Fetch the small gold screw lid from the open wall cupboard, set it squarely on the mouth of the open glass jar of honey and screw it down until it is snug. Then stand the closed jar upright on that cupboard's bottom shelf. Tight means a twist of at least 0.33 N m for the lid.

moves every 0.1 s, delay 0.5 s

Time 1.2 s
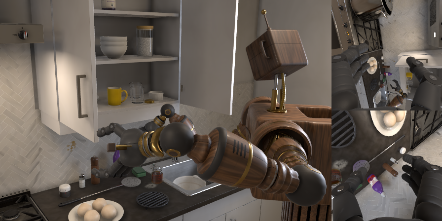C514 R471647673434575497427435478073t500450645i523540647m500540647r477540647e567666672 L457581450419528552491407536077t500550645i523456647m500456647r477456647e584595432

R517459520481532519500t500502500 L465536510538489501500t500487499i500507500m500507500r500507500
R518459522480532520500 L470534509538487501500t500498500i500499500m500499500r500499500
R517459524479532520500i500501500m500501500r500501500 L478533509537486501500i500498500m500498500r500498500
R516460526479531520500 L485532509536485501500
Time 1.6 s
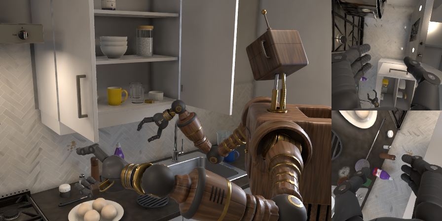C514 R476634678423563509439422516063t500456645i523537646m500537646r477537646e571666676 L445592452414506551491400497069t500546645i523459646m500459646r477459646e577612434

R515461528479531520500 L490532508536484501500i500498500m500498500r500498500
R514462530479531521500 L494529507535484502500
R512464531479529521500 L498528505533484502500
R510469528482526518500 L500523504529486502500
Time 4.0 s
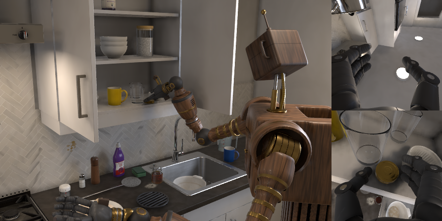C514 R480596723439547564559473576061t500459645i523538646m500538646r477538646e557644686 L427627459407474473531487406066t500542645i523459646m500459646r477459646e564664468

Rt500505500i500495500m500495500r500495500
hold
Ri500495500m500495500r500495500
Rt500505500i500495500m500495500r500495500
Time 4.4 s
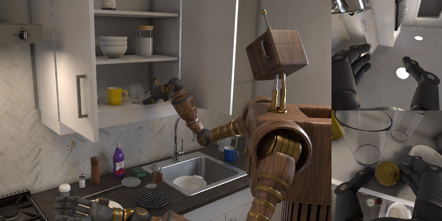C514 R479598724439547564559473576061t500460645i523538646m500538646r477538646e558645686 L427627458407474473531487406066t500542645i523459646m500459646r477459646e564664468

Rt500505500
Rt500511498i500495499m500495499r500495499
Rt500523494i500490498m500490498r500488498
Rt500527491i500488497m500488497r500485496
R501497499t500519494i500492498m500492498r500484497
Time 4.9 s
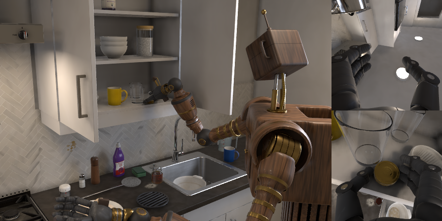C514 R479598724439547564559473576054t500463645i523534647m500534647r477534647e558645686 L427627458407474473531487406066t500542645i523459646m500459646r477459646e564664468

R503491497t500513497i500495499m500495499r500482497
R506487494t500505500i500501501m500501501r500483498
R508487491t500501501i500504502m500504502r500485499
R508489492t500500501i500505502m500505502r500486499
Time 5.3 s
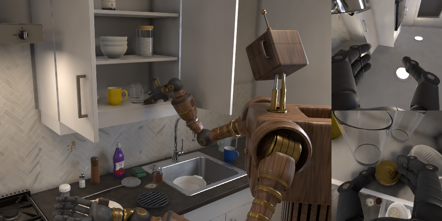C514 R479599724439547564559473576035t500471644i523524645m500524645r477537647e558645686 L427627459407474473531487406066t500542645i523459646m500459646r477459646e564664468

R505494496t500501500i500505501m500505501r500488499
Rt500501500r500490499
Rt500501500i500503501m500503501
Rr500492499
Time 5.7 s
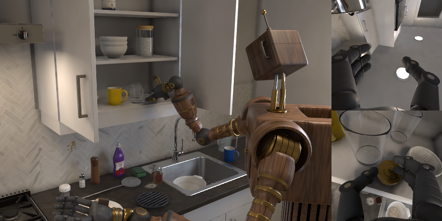C514 R481595722439547564559473576032t500472644i523522645m500522645r477538647e556643685 L427627459407474473531487406066t500542645i523459646m500459646r477459646e564664468

R504499496t500501500i500502501m500502501r500493499
R512498487
R519498477501498501500i500501500m500501500r500494499
R522498468504494504500
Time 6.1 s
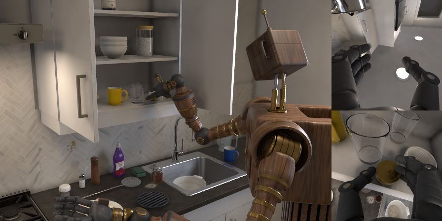C514 R482593721439547564559473576041t500468645i523526646m500526646r477535647e556642685 L427627459407474473531487406066t500542645i523459646m500459646r477459646e564664468

R520504464504490505500
R512518463503486503500
R503533467501484500500
R495544474499484498500
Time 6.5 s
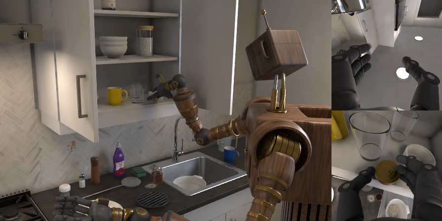C514 R487593715438546563558473577044t500466645i523528647m500528647r477534647e556644684 L427627459407474473531487406066t500542645i523459646m500459646r477459646e564664468

R490550483498485497500
R488553489498485497500
R488554495498485497500
R488554500499485498500
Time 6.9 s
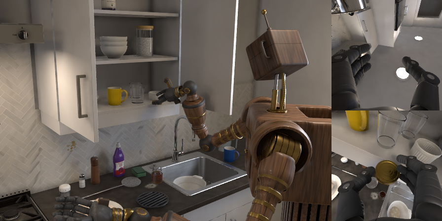C514 R492600700425540553544471585045t500466645i523529647m500529647r477534647e565655684 L427627458407474473531487406066t500542645i523459646m500459646r477459646e564664468

R489554505500484499500
R492554510500482499500
R496552516499481499500
R500548521498480499500
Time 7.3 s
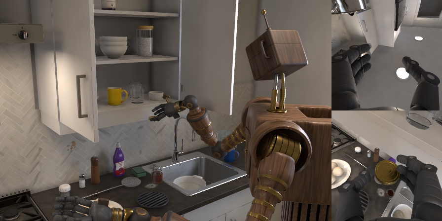C514 R487622694417545534523472593045t500466645i523529647m500529647r477534647e585664691 L427627459407474473531487406066t500542645i523459646m500459646r477459646e564664468

R505543524499481499500
R509539526499483499500
R512535526499485500500
R513530524500488500500
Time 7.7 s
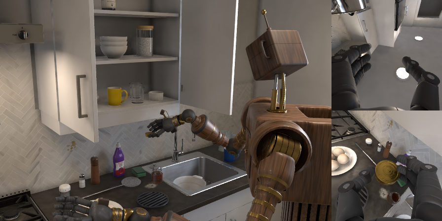C514 R483646697412547512498472596045t500466645i523529647m500529647r477534647e608659705 L427627459407474473531487406066t500542645i523459646m500459646r477459646e564664468

R515527522500490500500
R517526521500491499500
R519525521500491499500
R520524521500492500500
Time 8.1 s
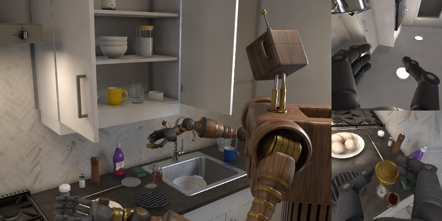C514 R486662705413548491476473593045t500466645i523529647m500529647r477534647e620648713 L427627459407474473531487406066t500542645i523459646m500459646r477459646e564664468

R522524522500493500500
R526526523500492500500
R530527525500492500500
R533526526500492501500
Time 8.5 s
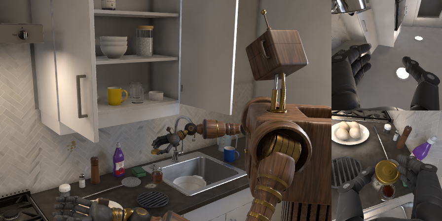C514 R493674715415548478462473589045t500466645i523529647m500529647r477534647e626640718 L427627459407474473531487406066t500542645i523459646m500459646r477459646e564664468

R532523524500493501500
R526518518500495501500
R517511510500497501500
R508505504
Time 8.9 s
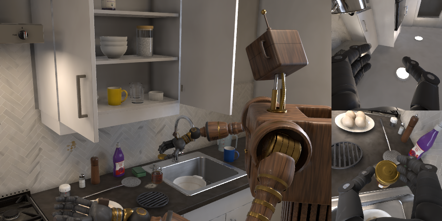C514 R503685725418548468452474584045t500466645i523529647m500529647r477534647e630636719 L427627459407474473531487406066t500542645i523459646m500459646r477459646e564664468

hold
hold
hold
R489500495499500502500
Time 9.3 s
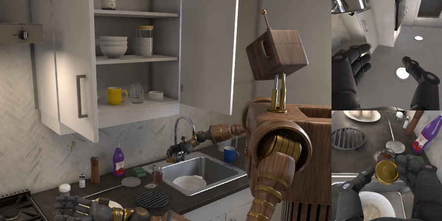C514 R516695734421547461445473579045t500466645i523529647m500529647r477534647e632637718 L427627459407474473531487406066t500542645i523459646m500459646r477459646e564664468

R478501489498500504500
R468501484497500505500
R464502482497500506500
R467503484497500506500
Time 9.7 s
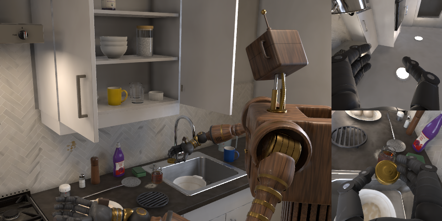C514 R516695734421547461445473579045t500466645i523529647m500529647r477534647e633637718 L427627459407474473531487406066t500542645i523459646m500459646r477459646e564664468

R475504488498500505500
R484505492
R492507495
R496509498
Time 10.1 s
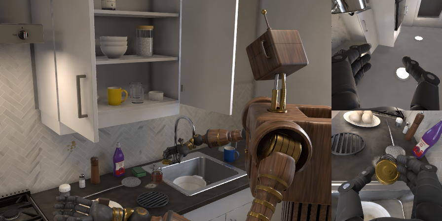C514 R504696728418539459447472580045t500466645i523529647m500529647r477534647e624651712 L427627459407474473531487406066t500542645i523459646m500459646r477459646e564664468

R497509498
R497506498
R496502498
R497500498501500498500
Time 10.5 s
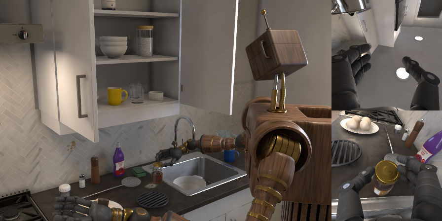C514 R496698724416535458448471580045t500466645i523529647m500529647r477534647e618657707 L427627459407474473531487406066t500542645i523459646m500459646r477459646e564664468

R498500499502500496500
R499501500503500494500
R499502500503500493500
R499503500503500494500
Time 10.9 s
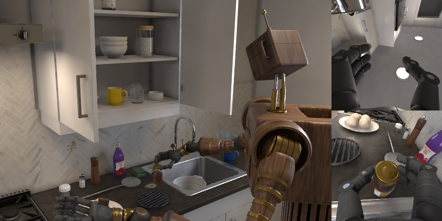C514 R494701723416535458448471580045t500466645i523529647m500529647r477534647e615660705 L427627459407474473531487406066t500542645i523459646m500459646r477459646e564664468

R500503500502500496500
R500503500
R500504500
R500504500500500499500
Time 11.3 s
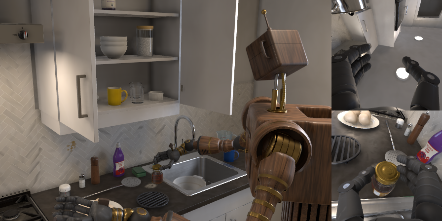C514 R494701723419542459446472579045t500466645i523529647m500529647r477534647e614660705 L427627459407474473531487406066t500542645i523459646m500459646r477459646e564664468

R499503500
hold
hold
R499499499
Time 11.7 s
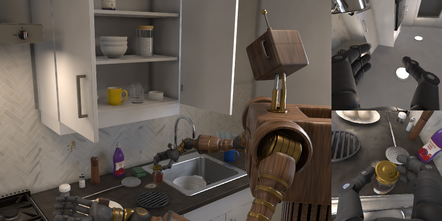C514 R494702723421547461445473579045t500466645i523529647m500529647r477534647e613660705 L427627458407474473531487406066t500542645i523459646m500459646r477459646e564664468

R499496498500499500500
R501497499499499502500
R502498500499500504500
R503501501498500505500
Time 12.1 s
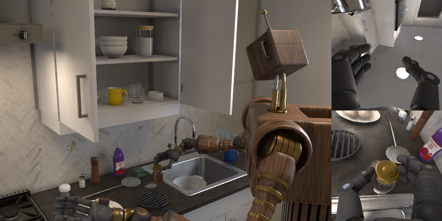C514 R494703723421547461445473579045t500466645i523529647m500529647r477534647e613660705 L427627459407474473531487406066t500542645i523459646m500459646r477459646e564664468

R503502501498500505500
R502503500498500506500
R501504500498500507500
R501505500498500507500
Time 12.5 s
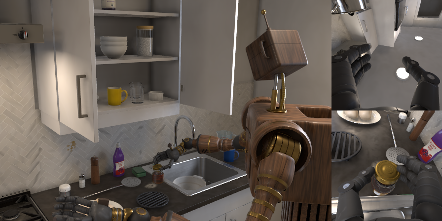C514 R494702723420545460445472579045t500466645i523529647m500529647r477534647e614659705 L427627459407474473531487406066t500542645i523459646m500459646r477459646e564664468

R501505500499500505500
R500504500499500503500
R499503500
R499503500
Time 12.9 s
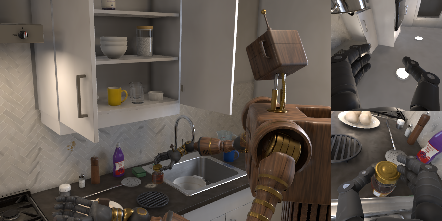C514 R495703723417536458447470579045t500466645i523529647m500529647r477534647e614661704 L427627459407474473531487406066t500542645i523459646m500459646r477459646e564664468

Rt500504499
hold
Rm500499499
Rr500494499
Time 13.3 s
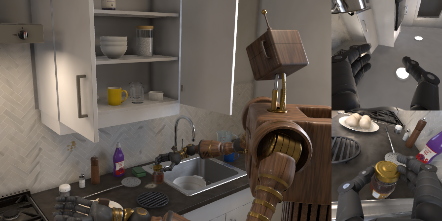C514 R495704723415531458449468580046t500466645i523529647m500529647r477534647e614662703 L427627458407474473531487406066t500542645i523459646m500459646r477459646e564664468

Rt500505499i500499499m500498499r500493499
Rt500506499i500498499m500497500r500492499
R499500500t500507499
R499498500
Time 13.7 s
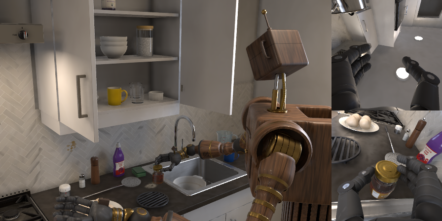C514 R495704723415531458449468580046t500466645i523529647m500529646r477534647e614662703 L427627458407474473531487406066t500542645i523459646m500459646r477459646e564664468

R499498500r500493499
R500498500
Rt500506499
Rt500505499m500499500r500494499
R501499500
Ri500501500
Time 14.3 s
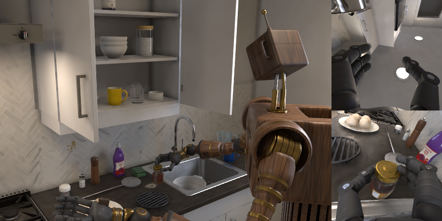C514 R495704723415531458449468580044t500466645i523527646m500528647r477533647e614662703 L427627459407474473531487406066t500542645i523459646m500459646r477459646e564664468

hold
hold
hold
R501500500499500502500i500499500r500492499
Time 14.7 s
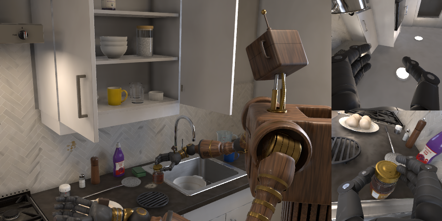C514 R495703723415531458449468580044t500466645i523527646m500528647r477533647e614662703 L427627459407474473531487406066t500542645i523459646m500459646r477459646e564664468

R501500501498500505500t500506499
R501500501498500506500
R501500501498500505500r500494499
R502500501
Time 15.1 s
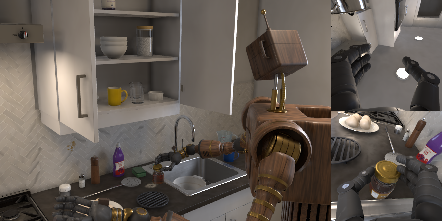C514 R495703723415531458449468580045t500466645i523528646m500528647r477534647e614662703 L427627459407474473531487406066t500542645i523459646m500459646r477459646e564664468

R502500501500500501500
R502500501500500502500t500505499i500501500
R502501501499500504500
R502502501498500505500
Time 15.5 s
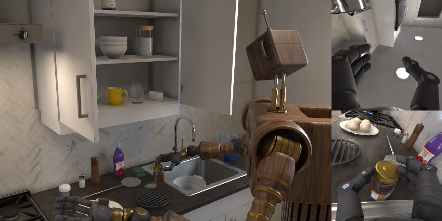C514 R495703723413526457450467580045t500466645i523527646m500528647r477533647e614663702 L427627459407474473531487406066t500542645i523459646m500459646r477459646e564664468

R501503501498500505500
R501503500498500504500t500506499r500493499
R500502500i500499500
R500502500
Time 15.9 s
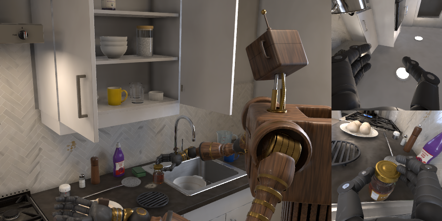C514 R496703723412521457452466581045t500466645i523527646m500528647r477533647e613663702 L427627459407474473531487406066t500542645i523459646m500459646r477459646e564664468

R500502500
R499502500
R499502500r500494499
hold
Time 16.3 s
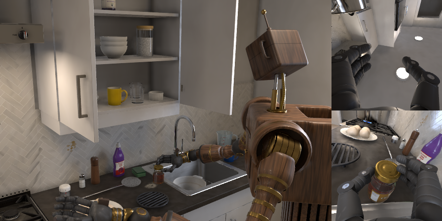C514 R496704723411515456454466582045t500466645i523528646m500528647r477533647e612665700 L427627459407474473531487406066t500542645i523459646m500459646r477459646e564664468

Rt500505499i500501500
hold
Rr500495499
Rt500503500m500500499r500496500
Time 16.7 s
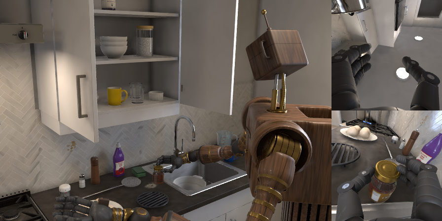C514 R496705723411514456454466582044t500466645i523527646m500528647r477533647e611665700 L427627459407474473531487406066t500542645i523459646m500459646r477459646e564664468

Rt500501500m500500499r500499500
Rt500499500m500501500r500501500
Rt500498500i500502500m500502501r500502500
Rt500496500i500504500m500504501r500503500
Rt500495500i500505500m500505500r500504500
Rt500489500i500513501m500515500r500509500
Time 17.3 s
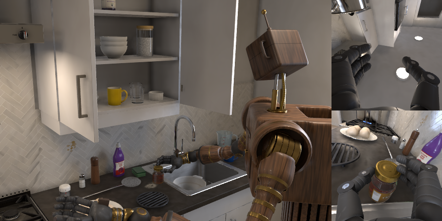C514 R496705723411514456454466582045t500466645i523528646m500528646r477534647e610665700 L427627459407474473531487406066t500542645i523459646m500459646r477459646e564664468

Rt500492500m500516499r500506499
Rt500495500m500512500
Rt500498500m500503500r500501500
R501499500499500500500t500496500i500505500m500502500r500504500
R503500502497501500500t500495500i500506500m500502500r500505500
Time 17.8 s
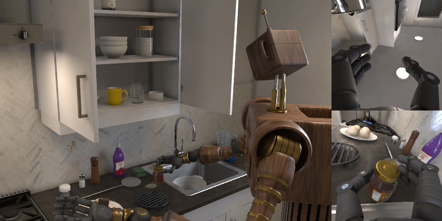C514 R496706723411515456454466582052t500462645i523531646m500532647r477537647e610665700 L427627459407474473531487406066t500542645i523459646m500459646r477459646e564664468

R505502503495503499500
R507503503493504498500
R507504502493504498500
R506505501493504498500
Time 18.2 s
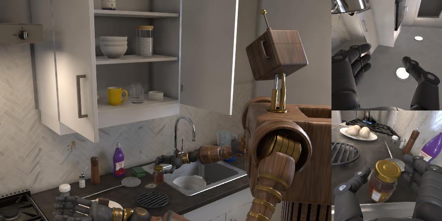C514 R496706723411515456454466582071t500456645i523541647m500545647r477542646e610665700 L427627459407474473531487406066t500542645i523459646m500459646r477459646e564664468

R504507501493504498500
R501508501493505499500
R499511501493506499500
R497513499494506498500
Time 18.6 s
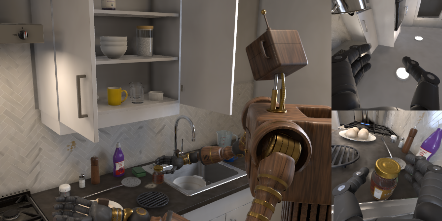C514 R498706725410513459457474586077t500452645i523547647m500547647r477547646e613665700 L427627459407474473531487406066t500542645i523459646m500459646r477459646e564664468

R495514497494506498500
R494514496494505498500
R493513496494505498500
R493512496494505498500
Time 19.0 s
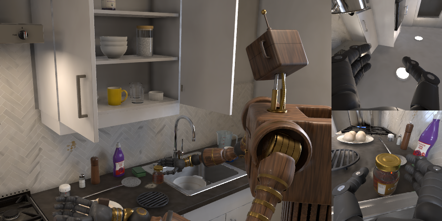C514 R499709725408511463462483591077t500452645i523547647m500547647r477547646e614667698 L427627459407474473531487406066t500542645i523459646m500459646r477459646e564664468

R493510496495504499500
R496506498497503499500
hold
R501499500500500500500
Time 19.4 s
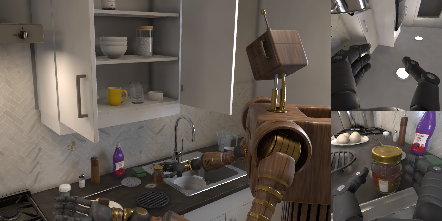C514 R497715724405511470469492595077t500452645i523547647m500547647r477547646e613670695 L427627459407474473531487406066t500542645i523459646m500459646r477459646e564664468

Rt500505500i500496500m500496500r500495500
Rt500512500i500489500m500488500r500488500
R500500500t500512500i500489500r500488500
Rt500511500i500488500m500488500r500489500
